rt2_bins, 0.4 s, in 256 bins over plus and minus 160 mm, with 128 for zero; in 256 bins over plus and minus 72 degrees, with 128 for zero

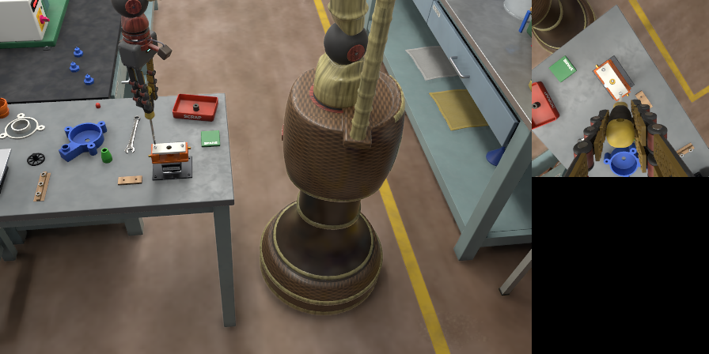R 549 284 1133, 0 1 -100, 34 94 1, 31. Base. Camera 140 1290 1974, 6 -67 -74, -99 -11 2

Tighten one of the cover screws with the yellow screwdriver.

0 129 124 128 127 127 220 255 128 128 128
